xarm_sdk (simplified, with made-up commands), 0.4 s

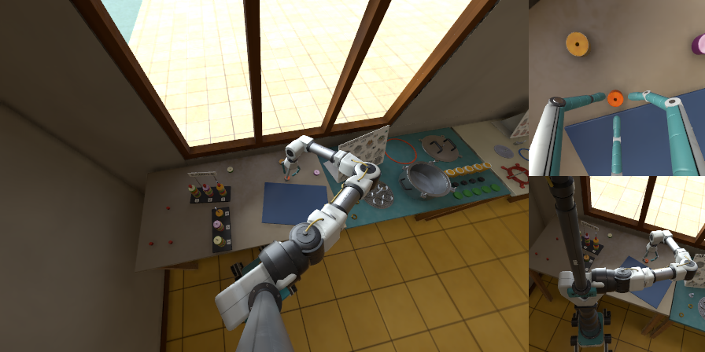R 421 -494 48, 0 0 -100, -100 -9 0, 51, tips 0 -32 199, 27 16 199, -27 16 199. Base. Camera 33 -49 1094, 40 -26 -88, -55 -83 0
arm.set_servo_cartesian([420.5, -494.1, 47.9, -179.9, 0.0, -84.6])
arm.set_gripper_position(246)
arm.move_thumb(0.0, -32.0, 199.5)
arm.move_index(27.4, 15.9, 199.1)
arm.move_middle(-27.3, 15.9, 199.1)
base.move(0.0, 0.0, 0.0)

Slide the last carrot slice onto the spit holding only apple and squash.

arm.set_servo_cartesian([422.3, -493.6, 16.1, -179.9, 0.0, -84.6])
arm.set_gripper_position(183)
arm.move_thumb(0.0, -24.5, 198.6)
arm.move_index(19.7, 11.4, 198.3)
arm.move_middle(-19.9, 11.5, 198.3)
base.move(0.0, -0.1, 0.0)
